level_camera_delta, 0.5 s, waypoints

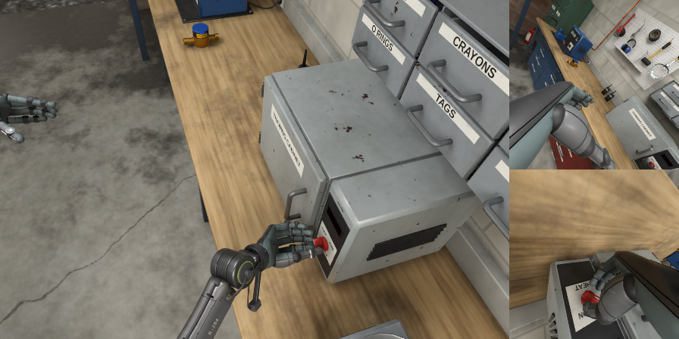R 174 861 438, 98 6 18, -17 72 68, 34, tips 18 30 148, 25 82 149, 5 81 149, -15 78 145, -33 82 130. L -521 665 670, 95 24 -20, -17 -13 -98, 114, tips 18 13 147, 25 -124 148, 5 -124 149, -15 -125 145, -33 -123 122. Camera 1867, 3 78 62, 100 -3 0

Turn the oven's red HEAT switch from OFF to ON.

R504499503510501502486t499508500i500492500m500492500r500488500l500490500 L500500499500500500500
